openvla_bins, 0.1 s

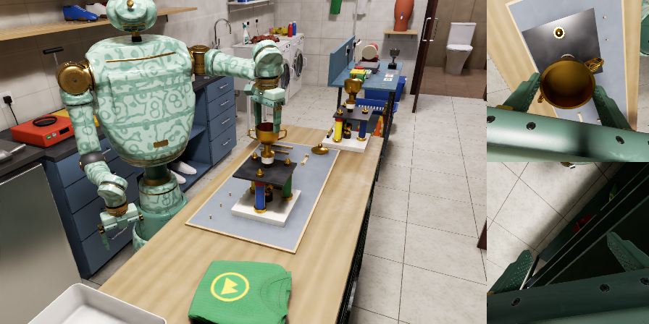R -403 266 1189, 3 88 47, 86 -26 44, 110. L 74 -117 1090, 3 88 47, -60 -36 72, 78. Base. Camera 1581, -3 -89 -46

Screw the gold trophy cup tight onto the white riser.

128 128 128 128 128 128 255 128 128 128 128 122 125 208 128 128 128
